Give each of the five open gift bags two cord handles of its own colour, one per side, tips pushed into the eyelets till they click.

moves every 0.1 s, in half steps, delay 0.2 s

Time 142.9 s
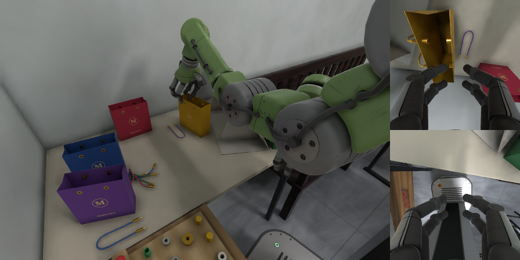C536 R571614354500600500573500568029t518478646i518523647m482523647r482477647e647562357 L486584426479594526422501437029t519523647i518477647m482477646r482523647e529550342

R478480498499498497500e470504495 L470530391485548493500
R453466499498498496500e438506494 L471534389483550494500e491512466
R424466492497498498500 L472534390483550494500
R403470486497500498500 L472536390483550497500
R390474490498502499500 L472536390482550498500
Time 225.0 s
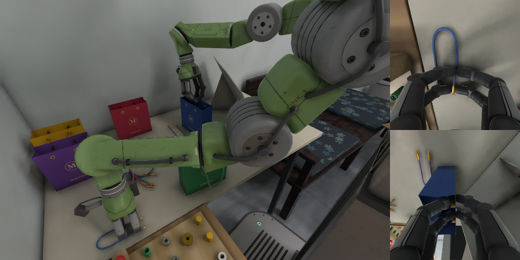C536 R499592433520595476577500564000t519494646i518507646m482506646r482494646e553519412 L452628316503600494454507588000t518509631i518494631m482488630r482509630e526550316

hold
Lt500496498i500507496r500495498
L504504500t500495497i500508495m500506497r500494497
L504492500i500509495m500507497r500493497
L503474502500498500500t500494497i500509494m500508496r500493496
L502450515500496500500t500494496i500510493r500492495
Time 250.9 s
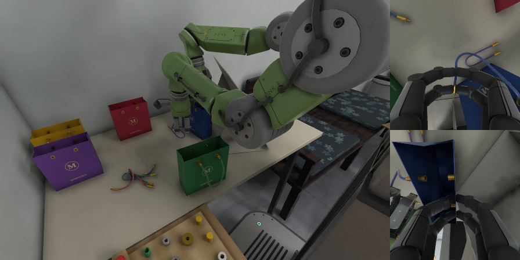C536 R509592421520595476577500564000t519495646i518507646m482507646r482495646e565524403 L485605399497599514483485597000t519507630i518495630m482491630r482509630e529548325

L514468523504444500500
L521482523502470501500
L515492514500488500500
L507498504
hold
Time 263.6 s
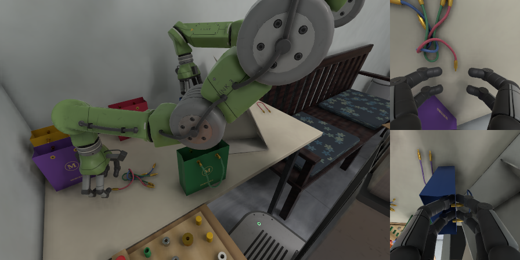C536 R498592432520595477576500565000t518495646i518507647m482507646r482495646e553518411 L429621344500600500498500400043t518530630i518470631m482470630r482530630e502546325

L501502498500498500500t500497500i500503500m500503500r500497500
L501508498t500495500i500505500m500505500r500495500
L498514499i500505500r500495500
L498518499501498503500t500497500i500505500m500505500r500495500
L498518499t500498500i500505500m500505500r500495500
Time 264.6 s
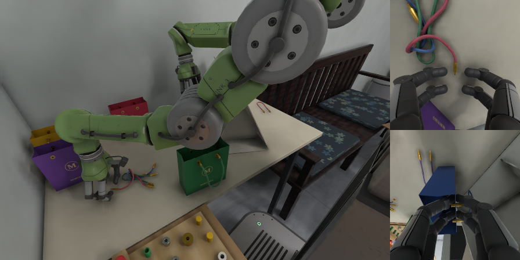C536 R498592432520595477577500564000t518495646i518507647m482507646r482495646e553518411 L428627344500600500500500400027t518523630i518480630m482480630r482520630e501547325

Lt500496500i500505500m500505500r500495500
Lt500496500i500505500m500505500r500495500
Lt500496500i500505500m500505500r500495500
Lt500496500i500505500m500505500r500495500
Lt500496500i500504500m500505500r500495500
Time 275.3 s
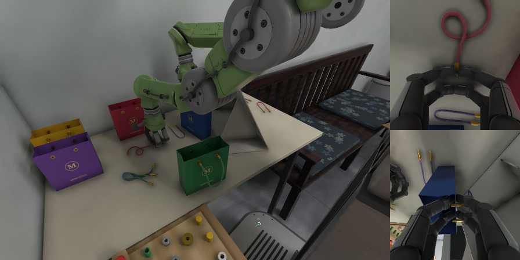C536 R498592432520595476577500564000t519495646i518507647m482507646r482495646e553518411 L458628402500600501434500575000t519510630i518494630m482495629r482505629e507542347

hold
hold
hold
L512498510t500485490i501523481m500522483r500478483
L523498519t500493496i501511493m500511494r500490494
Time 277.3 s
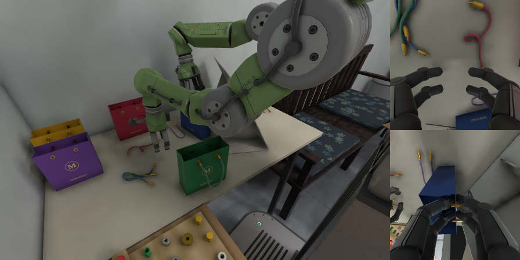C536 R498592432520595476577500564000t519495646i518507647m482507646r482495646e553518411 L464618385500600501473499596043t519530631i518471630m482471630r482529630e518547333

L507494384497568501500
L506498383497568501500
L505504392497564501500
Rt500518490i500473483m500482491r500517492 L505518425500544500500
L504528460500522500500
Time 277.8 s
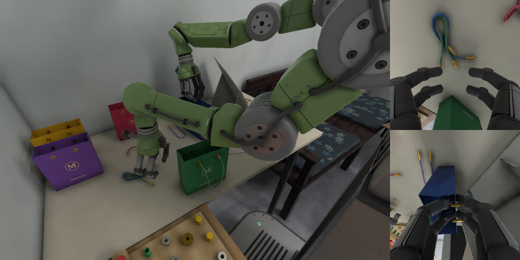C536 R498592432520595476577500564000t519495646i518507647m482507646r482495646e553518412 L465617355500600501534499594043t519530630i518471630m482470630r482529630e532548318

L502520485497510501500
hold
hold
hold
hold
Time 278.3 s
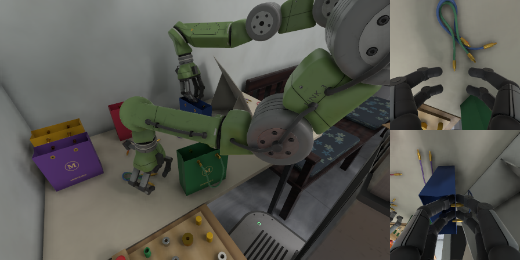C536 R498592432520595476577500564000t519495646i518506646m482507646r482495646e553518412 L465621347500600500549500587043t519530630i518471630m482470630r482529630e536548316

hold
hold
hold
hold
hold
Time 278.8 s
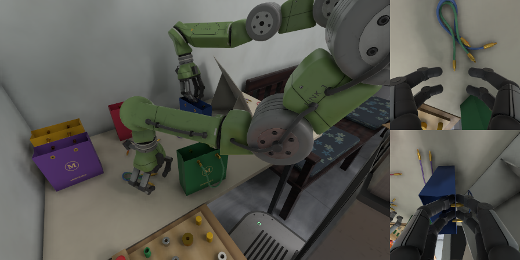C536 R498592432520595476577500564000t519495646i518506646m482507646r482495647e553518412 L465621347500600500549500587043t519530630i518471630m482470630r482529630e536548316

hold
L502504497500498500500t500498500i500501500m500501500r500499500
L504510498t500494500i500505500m500505500r500495500
L504514498500496500500
L504518498i500505500m500505500r500495500
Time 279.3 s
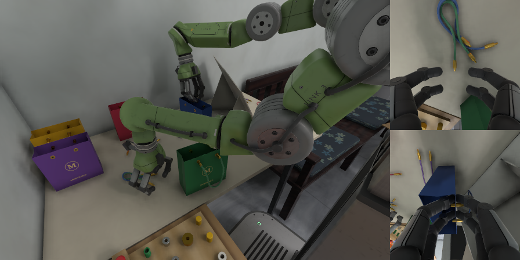C536 R498592432520595476577500564000t519495646i518506646m482507646r482495647e553518412 L465622347500600500548500588041t519529630i518471630m482471630r482529630e536548316

L504520498500498500500t500498500i500505500m500505500r500495500
L504518498500498500500i500505500m500505500r500496500
L504514498t500498500i500505500m500505500r500496500
L503512499t500497500i500505500m500505500r500496500
L500510500t500496500i500505500m500505500r500496500
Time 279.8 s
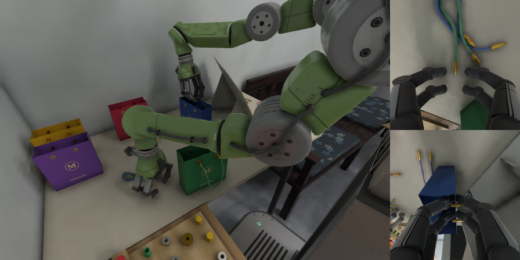C536 R498592432520595476577500564000t519495646i518506646m482507646r482495647e553518412 L466627346500600500546500589028t519523630i518479630m482479630r482521630e535549316

L502508501t500496500i500505500m500505500r500496500
Lt500496500i500505500m500505500r500496500
Lt500497500i500504500m500504500r500496500
Lt500496500i500504500m500504500r500496500
Lt500496501i500504501m500504501r500496501
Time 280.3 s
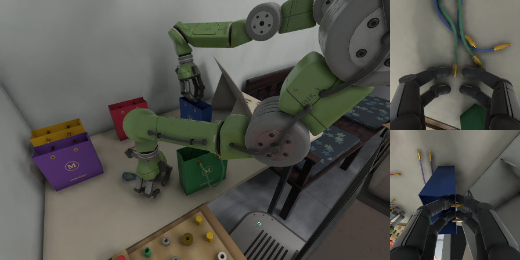C536 R498592432520595476577500564000t519495646i518506646m482507646r482495647e553518412 L466628346500600500546500589015t519518630i518486630m482486630r482516630e535549316

Lt500496501i500504501m500504501r500496501
Lt500496500i500504500m500504500r500496500
Lt500496500i500505500m500505500r500495500
Lt500501500i500501500m500505500r500495500
Lt500501500r500495500
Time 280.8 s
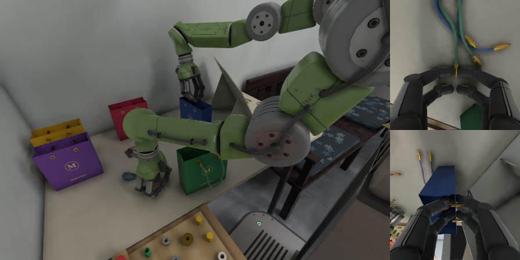C536 R498592432520595476577500564000t519495646i518506646m482507646r482495647e553518412 L466628346500600500546500589004t519512631i518491631m482492630r482510630e535549316

Lt500496498i500506497m500504497r500495497
Lr500496497
L505502496m500505497r500496497
L506492490
L512482481
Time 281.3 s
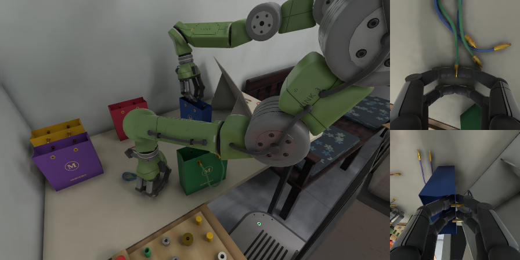C536 R498592432520595476577500564000t519495646i518506646m482507646r482495647e553518412 L466628346500600500546500589002t519511630i518493630m482494630r482507630e535549316

L514472474i500506497
L515464469500498500500t500496498i500507496m500506497r500494497
L503454469500492500500
L490444470499486502500t500494497i500509495m500507496r500493496
L479436473500480500500m500508496r500492496
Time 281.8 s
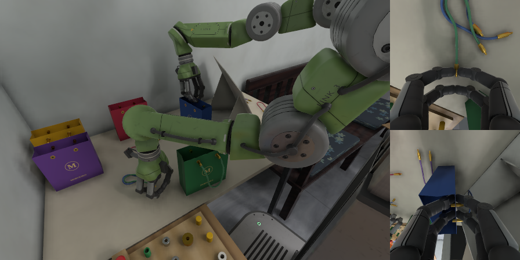C536 R498592432520595476577500564000t519495646i518506646m482507646r482495647e553518412 L468622340500600501545500589002t519511630i518493630m482495630r482507630e540548314

L473434476498476499500t500493496i500510494m500509495r500491495
L466434476498476499500i500512493m500510494r500490494
L461436475498474499500
L458438473498472499500t500492495i500513492m500511493r500489493
L455438474500472500500t499491495i500514491m500512492r500488492
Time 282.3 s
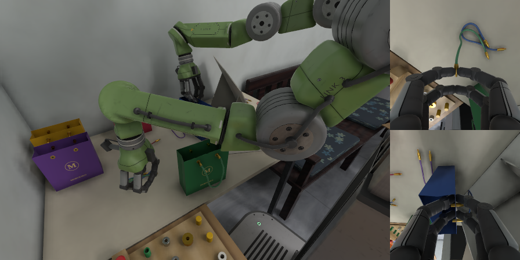C536 R498592432520595476577500564000t519495646i518506646m482507646r482495647e553518412 L461605333500600500527500596001t519510630i518493631m482495630r482506630e538545315

L451440473500472500500
L446442473498470499500t500490494i500515490m500514491r500486491
L443442474497468501500i500516489
L443442474499468502500t500489493i500517488m500515490r500485490
L443444471500468500500
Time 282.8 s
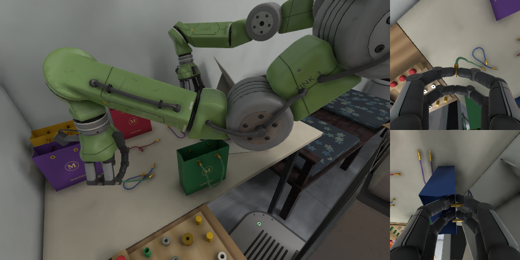C536 R498592432520595476577500564000t519495646i518506646m482507646r482495647e553518412 L447589326500600500499500600001t518510630i518493631m482495630r482507630e525541317

L444444472500470500500i500519487m500516489r500483489
L455452478499474502500t500488492i500519486m500517488r500483488
L467464484499480502500
L484480492t500487492i500521485m500518487r500481487
Rt499518489i501472483m501482492r501517492 Lt500487491i500521484m500519486r500481486
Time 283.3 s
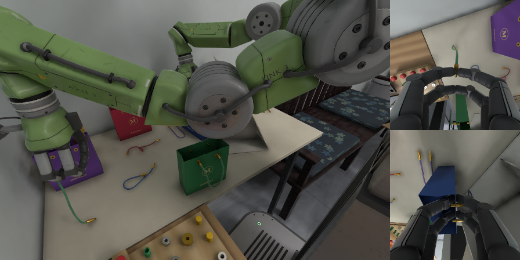C536 R498592432520595476577500564000t519495646i518506646m482507646r482495646e553518412 L433576319500600500472500596001t518510630i518493631m482495630r482506630e508534317

hold
Lt501486490i500523482m500520485r500479485
Lt501485490m500521484r500479484
Li500524481r500478484
Lt500484489i500524480m500521483
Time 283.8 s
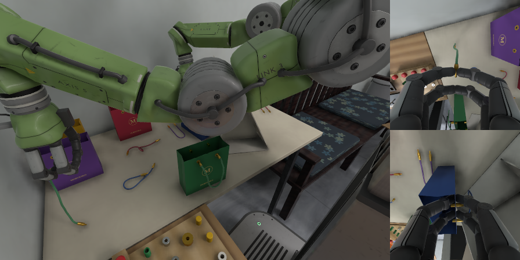C536 R498592432520595476577500564000t518495646i518506646m482507646r482494647e553518412 L431574319500600500470500595001t518510630i518493631m482496629r482506630e506532317

Li500525480m500522483r500478483
Lt499484488i500526479m500523482r500477482
hold
Lt500483487i500527477m500524481r500476481
hold
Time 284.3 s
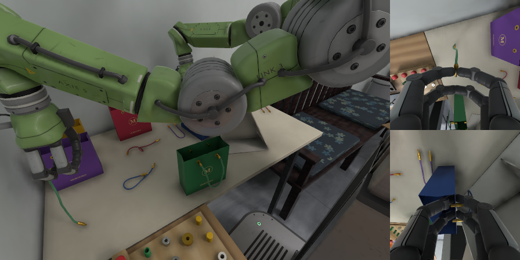C536 R498592432520595476577500564000t518495646i518506646m482507646r482495647e553518412 L431574319500600500470500595001t518510631i518493631m482496629r482506630e506532317

Lt501482486i500528475m500525479r500475479
hold
hold
hold
hold
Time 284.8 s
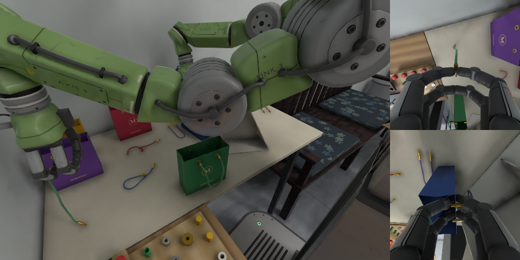C536 R498592432520595476577500564000t518495646i518506646m482507646r482495647e553518412 L431574319500600500470500595001t519510630i518493631m482496629r482506629e506532317

hold
hold
hold
L512522503501496498500
L520548506501494498500
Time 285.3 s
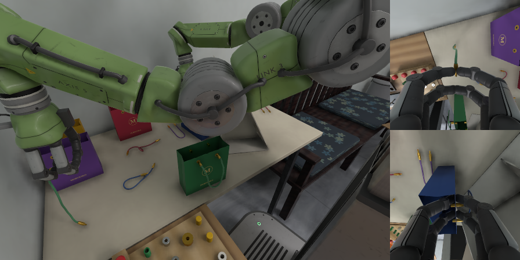C536 R498592432520595476577500564000t518495646i518506646m482507646r482495647e553518412 L431574319500600500470500595001t520510630i518493631m482496629r482506629e506532317

L528574508500492500500
L534588510501490503500
L537596512502488501500
L537596512500488500500
L539590513499490502500
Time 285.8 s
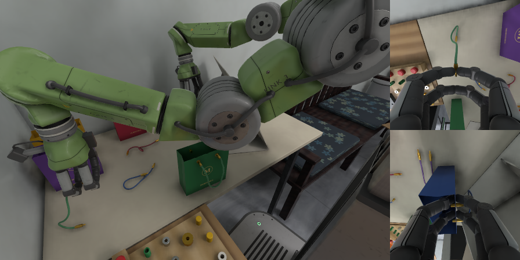C536 R498592432520595476577500564000t518495646i518506646m482507646r482495647e553518412 L437592321500600500464500593001t520510630i518493631m482496629r482506629e512540317

L540584516501490503500
L541574517502492501500
L543566515500492500500
L543560515500492500500
L541554517501494503500t499482487i500529474
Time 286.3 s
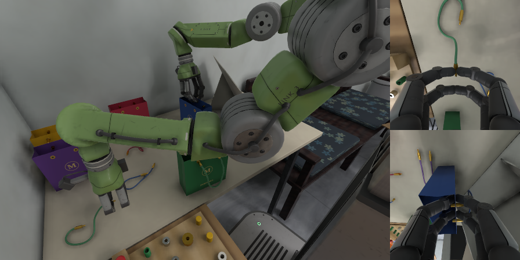C536 R498592432520595476577500564000t518495646i518506646m482507646r482494647e553518412 L447615325501600500455500589001t520509630i518493631m482496629r482506629e523548317

L544542521501496503500
L545526522500498500500
L543516522500498500500
L539510520
L533506516
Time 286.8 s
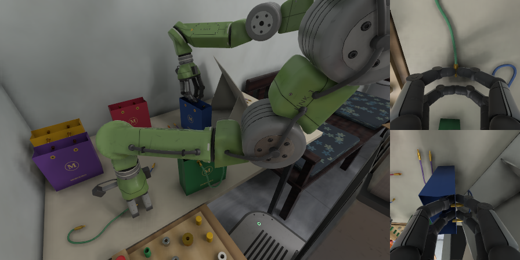C536 R498592432520595476577500564000t518495646i518506646m482507646r482494647e553518412 L458626330500600500451500587001t519510630i518493631m482496629r482506629e532551316

L526504512
L515502507
hold
hold
hold
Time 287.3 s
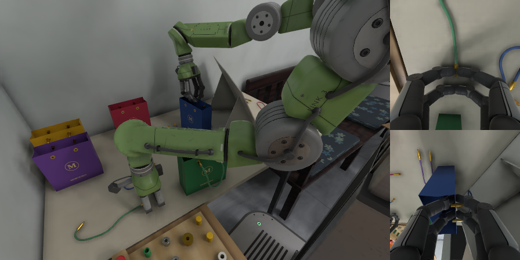C536 R498592432520595476577500564000t518495646i518506646m482507646r482494647e553518412 L464628333500600500451500587001t519510630i518493631m482496629r482506629e538551315

hold
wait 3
Lt500486491i500523481m500520485r500480485
Lt500495497i500509495m500508496r500492496
Lt500501500i500500501m500500501r500500501
Lt500501500i500499500m500499500r500501500
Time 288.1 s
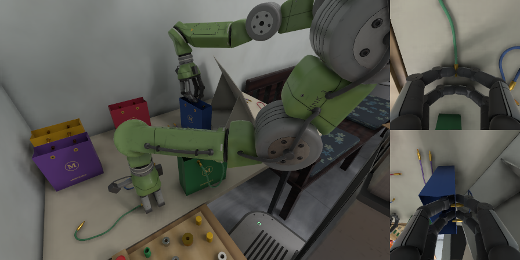C536 R498592432520595476577500564000t518495646i518506646m482507646r482494647e553518412 L464628333500600500451500587001t519510631i518493631m482496629r482506630e538551315

Lt500502500i500498500m500498499r500501499
Lt500503500i500497500m500498499r500502499
Lt500506500i500492500m500494500r500506500
Lt500511500i500487499m500487500r500512500
Rt501518490i500473483m500482491r500518491 Lt500514501i500481499m500483500r500516500
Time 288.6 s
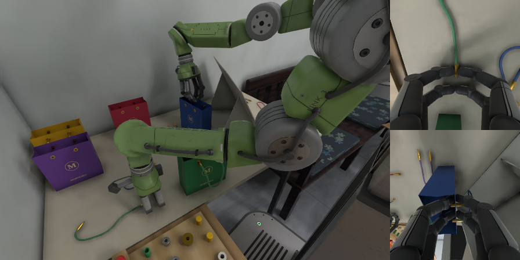C536 R498592432520595476577500564000t518495646i518506646m482507646r482494647e553518412 L464628333500600500451500587007t519513631i518491631m482493630r482509630e538551315

Lt500515501i500484499m500483500r500516500
Lt500513501i500491500
Lt499510501
Lt499507501
Lt499504501
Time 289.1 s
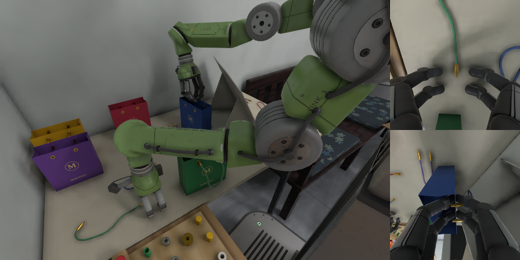C536 R498592432520595476577500564000t519495646i518506646m482507646r482494647e553518412 L464628333500600500451500587045t519532631i518471630m482472630r482528630e538551315

Lt500501499
Lt500499499
Lt500498500
Lt500496500
L500496500t500495500
L502482501t500495500
L500466507500494500500
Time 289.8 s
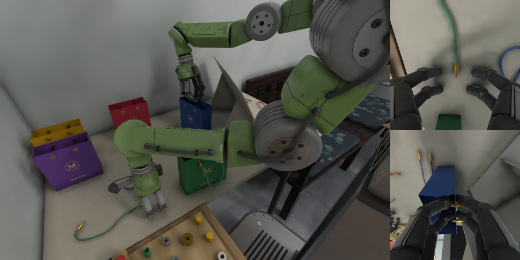C536 R498592432520595476577500564000t519495646i518506646m482507646r482494647e553518412 L464628333500600500451500587047t518534631i518471630m482471630r482529630e538551315

L497458531500474500500
L491460558500454500500
L486468579500440500500
L483480586500430500500
L484490589500428500500
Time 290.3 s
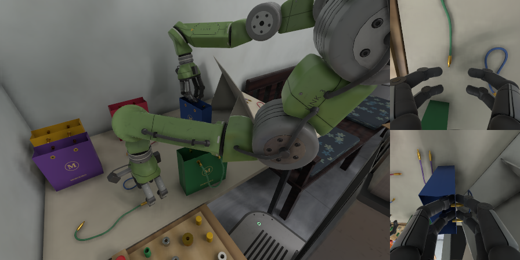C536 R498592432520595476577500564000t519495646i518506646m482507646r482494647e553518412 L463620340500600500436500577042t518529631i518471630m482471630r482529630e536550315

L486496586502432501500
L491510558503452499500
L495520530503474499500
L501516510
L502506501
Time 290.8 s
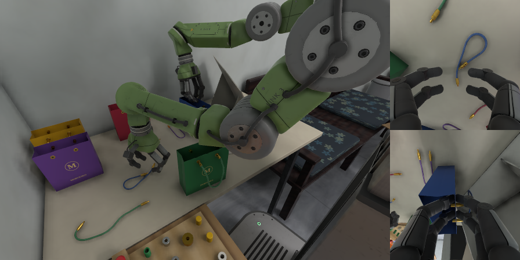C536 R498592432520595476577500564000t519495646i518506646m482507646r482494647e553518412 L459619361500600499404500529042t518529631i518471630m482471630r482529630e525550322

L501500498500500500500
hold
hold
L503502502485496505500t500497499i500503500m500502500r500498500
L504506505471494508500t500495499i500505500m500504500r500495500
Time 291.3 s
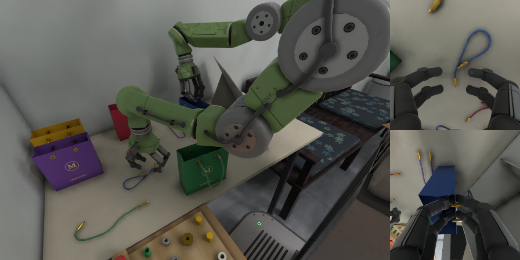C536 R498592432520595476577500564000t519495646i518506646m482507646r482494647e553518412 L459621363500600500403500524042t518529631i518471630m482471630r482529630e524551323

L505510508461492509500t500496500m500504500
L503512507459492509500t500497500i500505500m500504500r500495500
L502514504464494508500i500505500m500504500r500495500
L502512504475496506500t500498500i500505500m500504500r500495500
L503510502488498504500t500498500i500505500m500504500r500495500
